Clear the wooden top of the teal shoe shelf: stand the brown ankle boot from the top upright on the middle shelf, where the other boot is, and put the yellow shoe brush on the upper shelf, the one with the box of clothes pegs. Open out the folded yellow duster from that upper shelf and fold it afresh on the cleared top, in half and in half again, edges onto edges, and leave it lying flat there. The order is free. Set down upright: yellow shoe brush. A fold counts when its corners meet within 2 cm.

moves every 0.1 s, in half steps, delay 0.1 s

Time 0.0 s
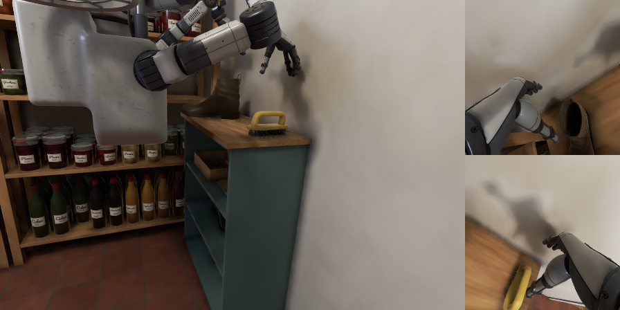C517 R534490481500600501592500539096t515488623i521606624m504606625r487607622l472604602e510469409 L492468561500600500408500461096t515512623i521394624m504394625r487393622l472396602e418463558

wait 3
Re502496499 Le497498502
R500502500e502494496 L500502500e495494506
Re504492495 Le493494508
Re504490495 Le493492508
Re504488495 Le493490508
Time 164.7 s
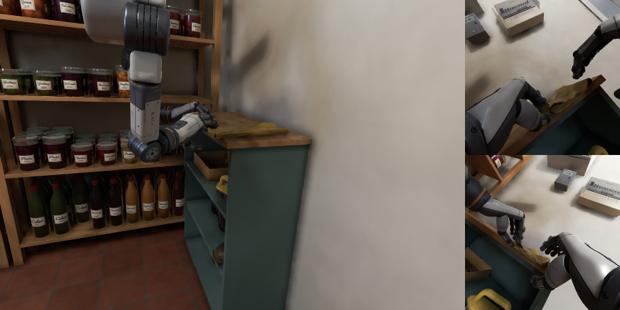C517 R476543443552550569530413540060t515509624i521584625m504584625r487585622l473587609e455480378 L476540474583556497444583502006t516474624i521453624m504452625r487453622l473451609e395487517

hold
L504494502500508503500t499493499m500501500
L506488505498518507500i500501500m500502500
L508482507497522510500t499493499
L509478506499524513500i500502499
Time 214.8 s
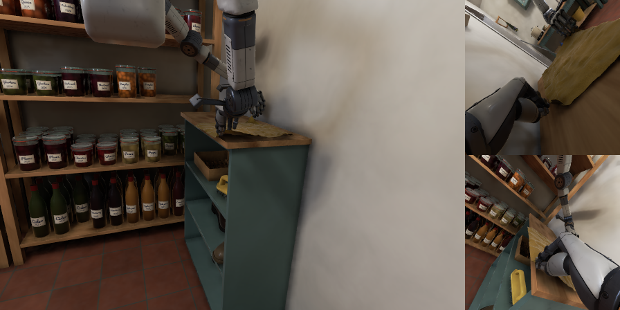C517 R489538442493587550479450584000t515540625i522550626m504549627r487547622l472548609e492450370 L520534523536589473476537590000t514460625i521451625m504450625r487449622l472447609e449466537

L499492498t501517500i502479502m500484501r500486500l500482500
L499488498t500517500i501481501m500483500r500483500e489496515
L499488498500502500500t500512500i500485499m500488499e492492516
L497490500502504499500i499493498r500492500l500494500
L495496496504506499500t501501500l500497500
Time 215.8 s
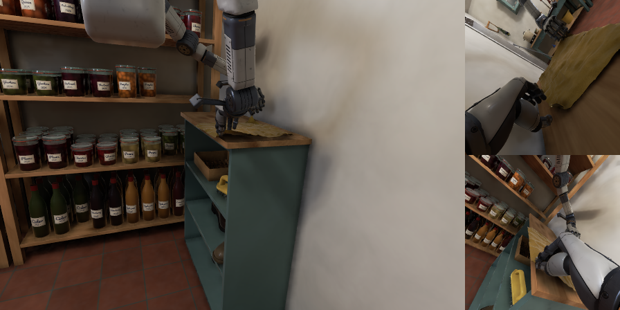C517 R489538442493587550479450584000t515540625i522550626m504549627r487547622l472548609e492450370 L518531522535590476484531594034t515478624i521429625m504429625r487428622l472426609e444465543

L492504493509508499500
L498506494507508500500
L500512493
L502518493
L504522495
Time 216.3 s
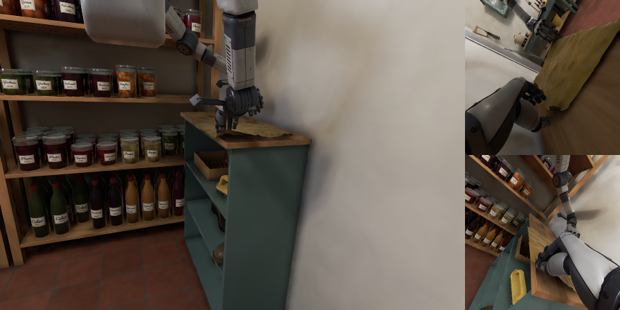C517 R489538442493587550479450584000t515540625i522550626m504549627r487547622l472548609e492450370 L517532520535592480491524597034t515478624i521429625m504429625r487428622l472426609e444465544

L505520494
L504518495
L502514496
hold
L500502500
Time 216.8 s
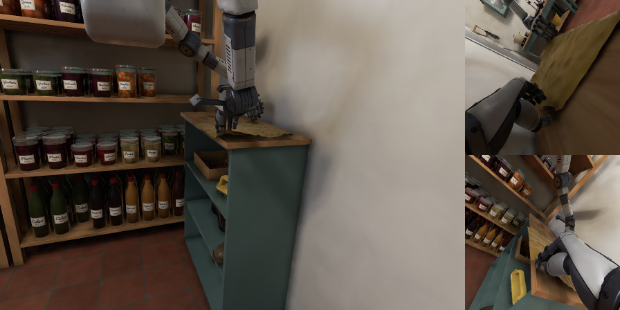C517 R489538442493587550479450584000t515540625i522550626m504549627r487547622l472548609e492450370 L518538518535592480491525597034t515478624i521429625m504429625r487428622l472426609e447466539

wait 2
Lt500495500i500503500m500504500r500505500l500505500
hold
Lt500495500i500503500m500504500r500505500
Lt500495500i500503500m500505500r500505500l500505500
Lt500496500i500503500r500505500l500506500
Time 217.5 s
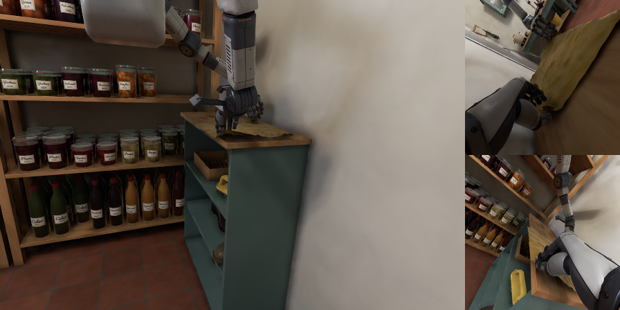C517 R489538442493587550479450584000t515540625i522550626m504549627r487547622l472548609e492450370 L518538518535592480491525597026t515474624i521432625m504432625r487433622l472431609e447466539

Lt500496500i500503500m500505500r500505500l500506500
Lt500496500i500503500m500505500r500505500l500506500
Lt500496500i500503500m500505500r500505500l500506500
Lt500495500i500503500m500505500r500506500l500506500
Lt500495500i500503500m500505500r500506500l500506500
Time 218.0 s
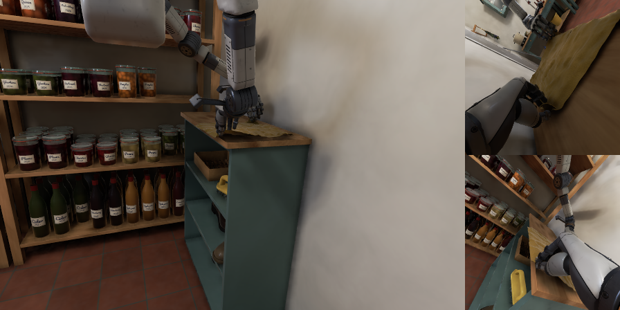C517 R489538442493587550479450584000t515540625i522550626m504549627r487547622l472548609e492450370 L518538518535592480491525597014t515467625i521436625m504440625r487440622l472440610e447466539

Lt500495500i500503500m500505500r500506500l500506500
Lt500495500i500504500m500505500r500506500l500506500
Lt500495500i500498500m500505500r500506500l500506500
Lt500495500m500505500r500506500
Lt500494500m500505500
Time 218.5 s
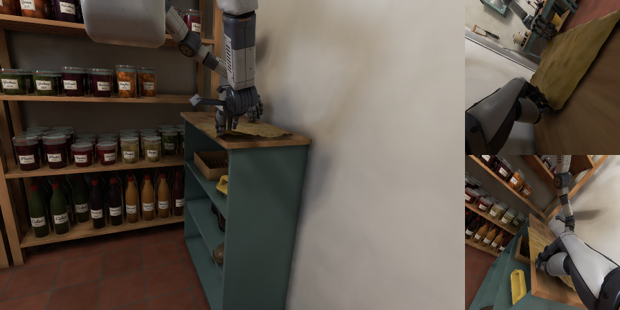C517 R489538442493587550479450584000t515540625i522550626m504549627r487547622l472548609e492450370 L518538518535592480491525597001t515460625i521441625m504447625r487449622l472449610e447466539

Lm500505500
Lt499495499i500499500m500502499r500498500l500499500
Lt500494498i500502500m500502499r500496500l500496500
Lt500491496i500505499m500502498
Lt500490496i500506499m500504498
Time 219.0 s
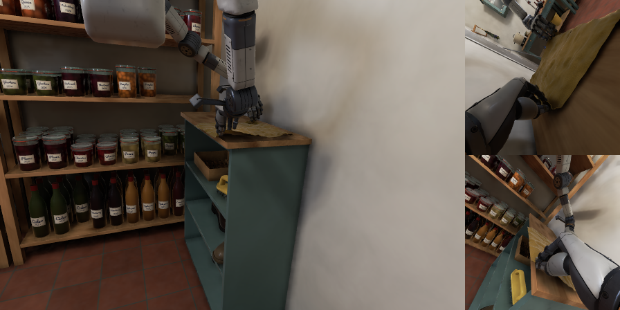C517 R489538442493587550479450584000t515540625i522550626m504549627r487547622l472548609e492450370 L518538518535592480491525597000t516455625i521437625m504451626r487451622l472450610e447466539

hold
hold
hold
Ll500501500
hold
hold
Lr500501500
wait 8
L501496502
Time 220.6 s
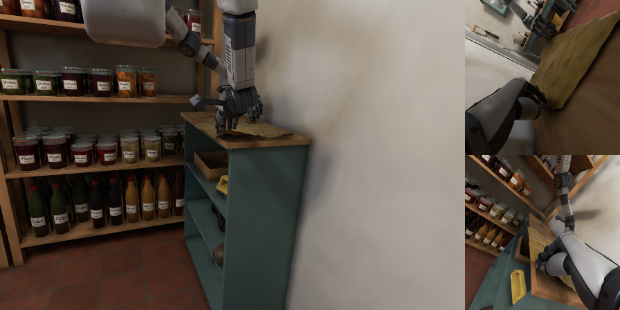C517 R489538442493587550479450584000t515540625i522550626m504549627r487547622l472548609e492450370 L518538518535592480491525597000t516452624i521439625m504452625r487450622l472448610e447466539

L504492505
L505488506
L503486508
L503486508
L503486508
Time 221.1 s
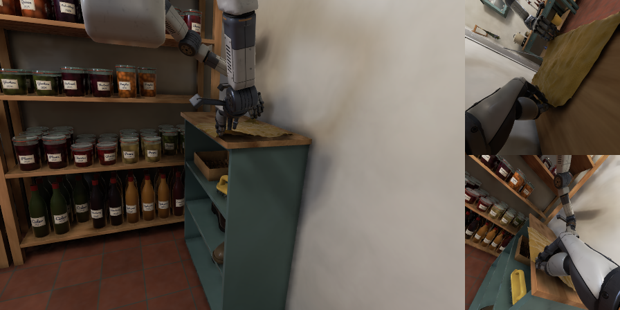C517 R489538442493587550479450584000t515540625i522550626m504549627r487547622l472548609e492450370 L518535520535592480491524597000t516452624i521439625m504452625r487450622l472448610e447465540

L505484506
L505486506
L504488505
L501492504
hold
